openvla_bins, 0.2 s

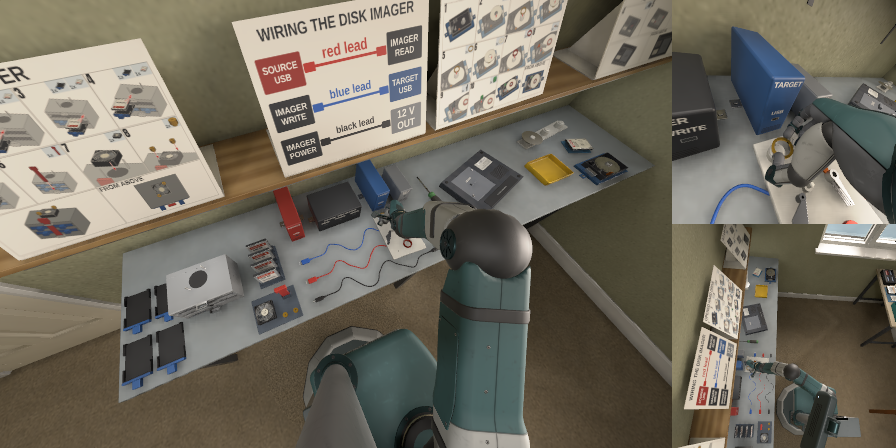R 184 -32 885, -31 28 91, 48 -77 41, 17, tips 17 23 107, 17 66 108, 6 44 65. Base. Head 68 62. Camera 801, 0 -47 -88

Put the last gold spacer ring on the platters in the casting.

148 131 114 128 132 136 5 128 128 128 128 128 128 128 128 128 128 128 128 128 128
